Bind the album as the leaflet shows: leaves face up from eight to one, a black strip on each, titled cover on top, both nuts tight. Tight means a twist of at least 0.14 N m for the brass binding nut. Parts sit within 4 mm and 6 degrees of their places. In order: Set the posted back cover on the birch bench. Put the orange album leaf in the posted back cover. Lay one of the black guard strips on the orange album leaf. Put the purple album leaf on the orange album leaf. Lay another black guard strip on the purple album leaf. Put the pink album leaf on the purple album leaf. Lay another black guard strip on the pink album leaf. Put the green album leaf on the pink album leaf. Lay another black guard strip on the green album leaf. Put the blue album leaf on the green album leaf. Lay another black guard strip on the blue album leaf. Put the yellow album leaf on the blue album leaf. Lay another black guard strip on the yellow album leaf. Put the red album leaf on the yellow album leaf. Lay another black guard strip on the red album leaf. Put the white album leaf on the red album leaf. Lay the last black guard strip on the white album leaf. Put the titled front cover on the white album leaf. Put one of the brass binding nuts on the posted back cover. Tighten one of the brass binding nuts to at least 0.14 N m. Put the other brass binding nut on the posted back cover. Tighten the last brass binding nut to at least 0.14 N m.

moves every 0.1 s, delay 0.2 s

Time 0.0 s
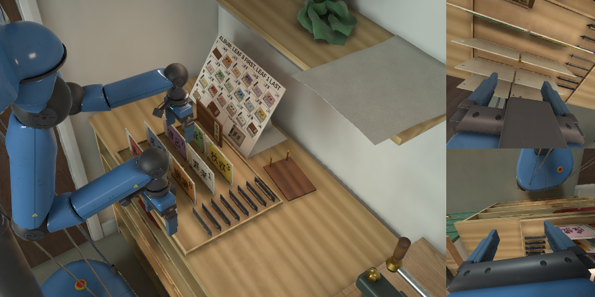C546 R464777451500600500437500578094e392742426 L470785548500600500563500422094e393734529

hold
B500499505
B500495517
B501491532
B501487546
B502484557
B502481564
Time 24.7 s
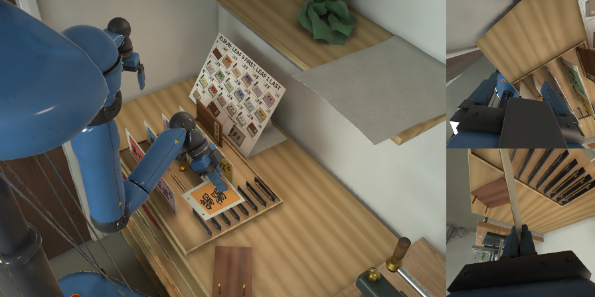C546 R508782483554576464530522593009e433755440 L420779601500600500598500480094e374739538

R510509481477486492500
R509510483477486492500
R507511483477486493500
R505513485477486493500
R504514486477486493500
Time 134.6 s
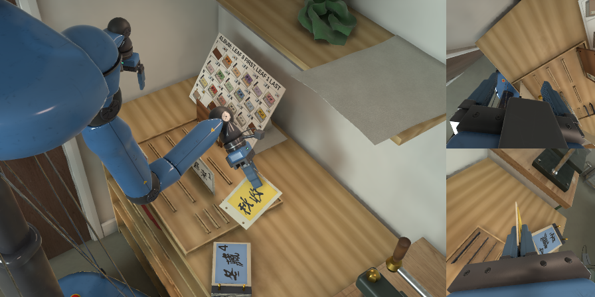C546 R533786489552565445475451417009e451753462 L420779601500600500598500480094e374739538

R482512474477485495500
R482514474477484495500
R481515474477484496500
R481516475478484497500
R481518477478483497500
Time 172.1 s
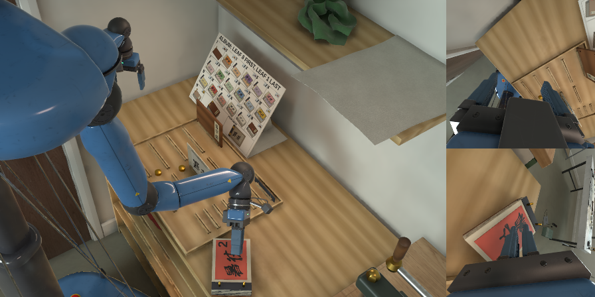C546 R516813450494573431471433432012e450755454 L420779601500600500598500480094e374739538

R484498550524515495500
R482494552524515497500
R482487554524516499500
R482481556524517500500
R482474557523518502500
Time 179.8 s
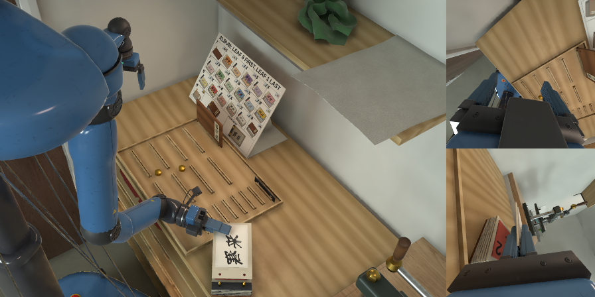C546 R511808464593506465500402483009e429753429 L420779601500600500598500480094e374739538

R500499495
R500499490500500499500
R500500489
R500501490
R500502493
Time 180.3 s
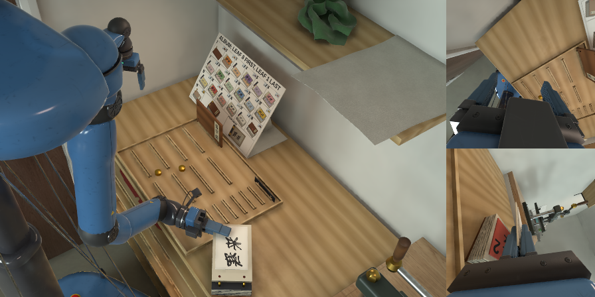C546 R511808462593506465500402483009e428753428 L420779601500600500598500480094e374739538

R500502497
R500502499
R500502500
R500502501
R500502501
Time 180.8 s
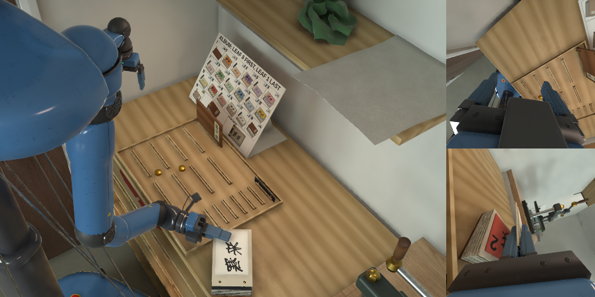C546 R511809459594506465499402482009e427753427 L420779601500600500598500480094e374739538

R500502500
R500503500
hold
hold
hold
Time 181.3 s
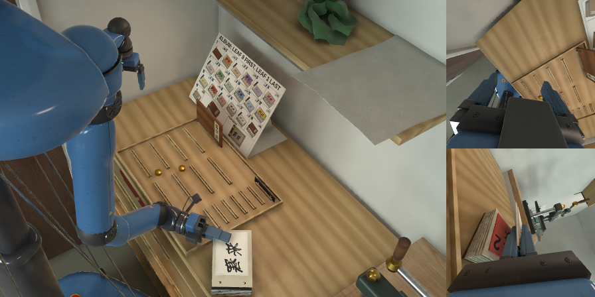C546 R512811459594506465499402483009e428753429 L420779601500600500598500480094e374739538

R499508500497500500500
R499515500495501501500
R500511501496501501500
hold
hold
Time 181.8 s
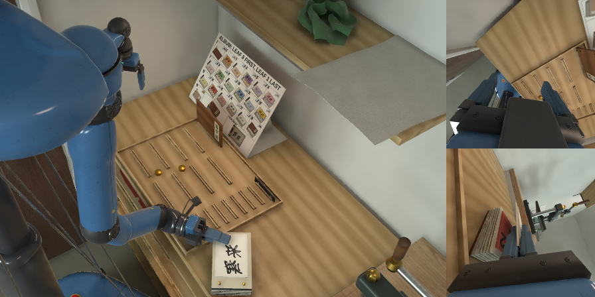C546 R511815459593505464500401487009e430754432 L420779600500600500598500480094e374739538

hold
hold
hold
R500501499
hold
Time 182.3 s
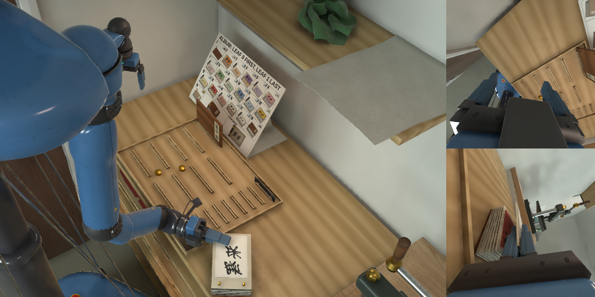C546 R511816459593505464500401488009e430754433 L420779601500600500598500480094e374739538

R499500500
hold
hold
R500500499500500500510
R500500499500500500505
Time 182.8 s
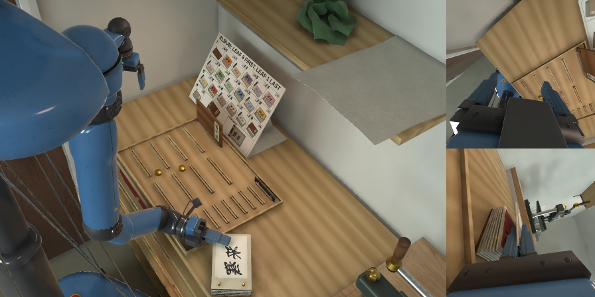C546 R511816459593505464500401488009e430754433 L420779601500600500598500480094e374739538

hold
hold
R498500501
R490499504
R481498508
R470498513501501500500
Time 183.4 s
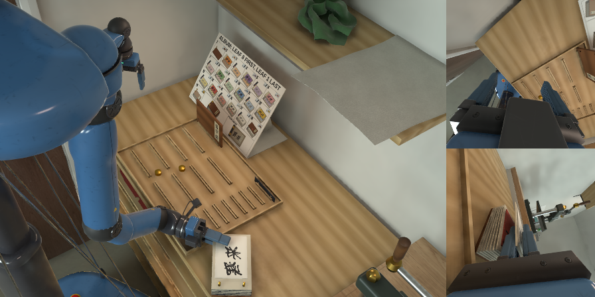C546 R511816459593505464500401488014e430754433 L420779601500600500598500480094e374739538

R461498517503502500500
R462499522509507502500
R468501527515512505500
R478503529519516507500
R489504528521518507500
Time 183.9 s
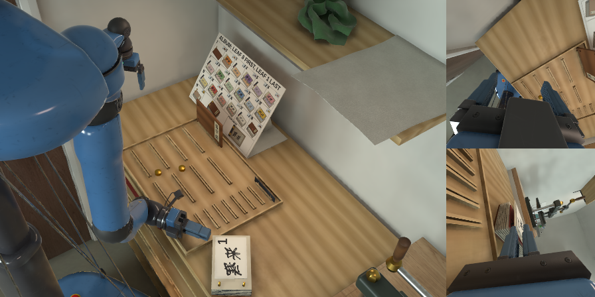C546 R494815467592508461501402481014e437755433 L420779600500600500598500480094e374739538

R498504526521519506500
R505503525520519505500
R511501525520519504500
R516500525520519504500
R519500524519519504500
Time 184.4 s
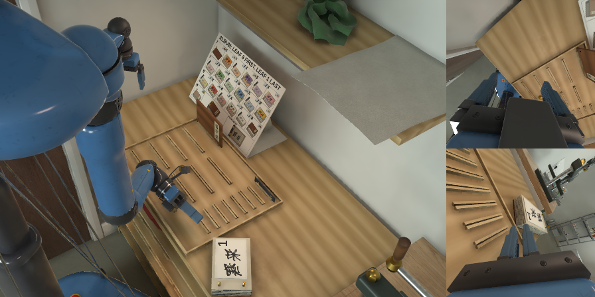C546 R489817482572537442499416445014e438756448 L420779601500600500598500480094e374739538

R522500524519520504500
R525499524519520504500
R528498523519519503500
R530498523520519503500
R531498523520519503500
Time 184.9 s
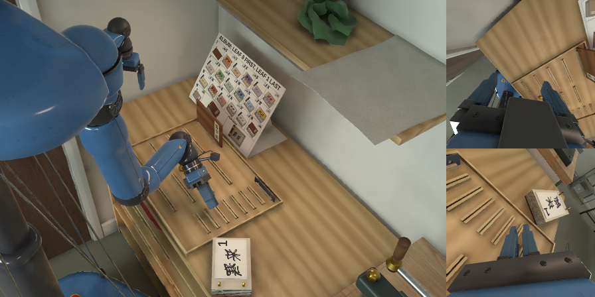C546 R501817496545564438478441423014e445754462 L420779601500600500598500480094e374739538

R532497522520518503500
R532496521520518504500
R533496521520519504500
R533496521520519503500
R532497519520518503500
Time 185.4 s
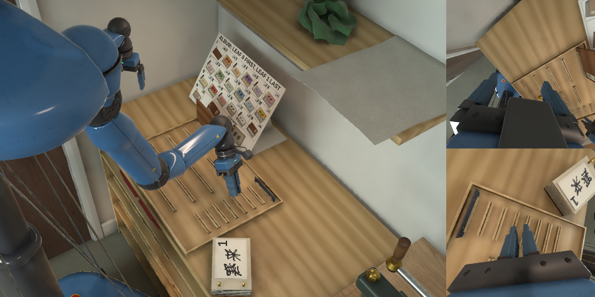C546 R518816508519587456450470419014e458750473 L420779601500600500598500480094e374739538

R532498518520518503500
R531502517519519503500
R528506515518518503500
R519512510513512502500
R508516505506506501500
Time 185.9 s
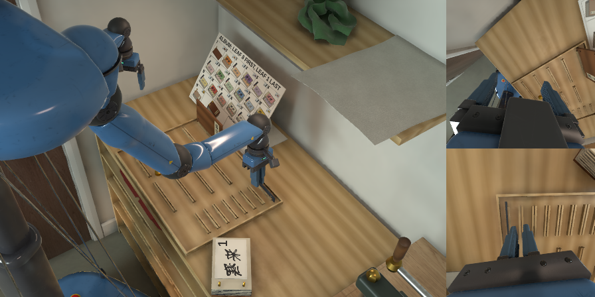C546 R537816519503599488424494436014e474743476 L420779601500600500598500480094e374739538

R501513502502502500500
R500505501
hold
hold
hold
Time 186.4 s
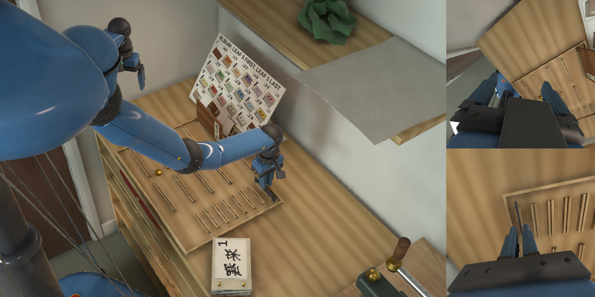C546 R542822522500600500416500445014e480739477 L420779601500600500598500480094e374739538

hold
R500506500
R500512500
R500513500
R500511500
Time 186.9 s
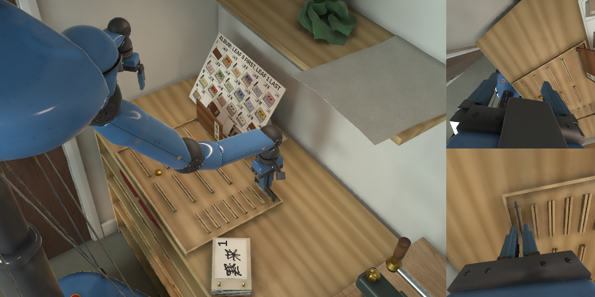C546 R542824522500600500417500445014e480739477 L420779601500600500598500480094e374739538

R500507500
hold
hold
hold
hold
R500500500500500500486
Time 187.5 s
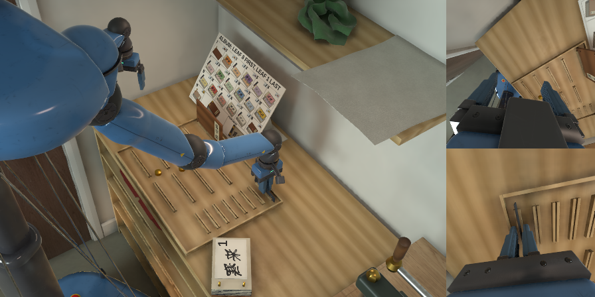C546 R542828522500600500417500445014e482737479 L420779601500600500598500480094e374739538

hold
hold
hold
hold
hold
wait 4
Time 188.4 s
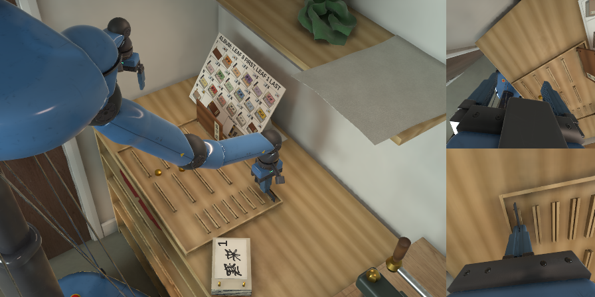C546 R542828522500600500417500445001e483737479 L420779601500600500598500480094e374739538

R500493500
R499485497
R494480486496495501500
R489477471490490503500
R485480455486487504500
R482486442483484504500
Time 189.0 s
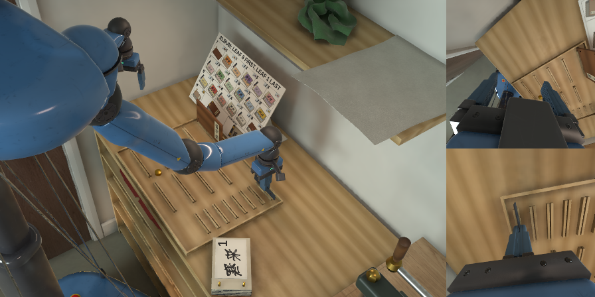C546 R541822519500600497418498442001e479740476 L421779601500600500598500480094e374739538

R481489436482484505500
R482490436482484506500
R483491436482484506500
R483491436481485506500
R483491436481485507500
